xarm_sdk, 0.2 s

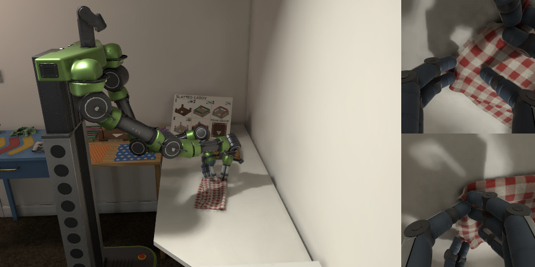R 625 107 22, -19 -6 -98, -15 -98 9, 0, tips 0 -5 142, 12 6 145, -12 6 145. L 551 118 24, 1 5 -100, 40 -91 -4, 29, tips 0 24 146, 12 -23 147, -12 -23 147. Base. Camera 427 -1431 914, 5 92 -38, 100 -5 0
right.set_servo_cartesian([625.0, 107.0, 22.1, 174.6, 10.2, -9.6])
right.set_gripper_position(0)
right.move_thumb(0.0, -5.2, 142.2)
right.move_index(11.5, 6.4, 144.9)
right.move_middle(-11.5, 5.9, 145.1)
left.set_servo_cartesian([550.5, 117.7, 23.6, -177.7, -1.9, 23.7])
left.set_gripper_position(198)
left.move_thumb(0.0, 23.7, 145.6)
left.move_index(11.5, -22.7, 146.6)
left.move_middle(-11.5, -23.1, 146.8)
base.move(0.0, 0.0, 0.0)

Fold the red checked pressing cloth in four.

right.move_thumb(0.0, 0.6, 139.8)
right.move_index(11.5, -0.6, 141.9)
right.move_middle(-11.5, -1.0, 142.1)
left.set_servo_cartesian([550.1, 117.8, 20.5, -177.7, -1.9, 23.7])
left.set_gripper_position(200)
left.move_thumb(0.0, 23.8, 145.6)
left.move_index(11.5, -23.4, 146.6)
left.move_middle(-11.5, -22.7, 147.1)
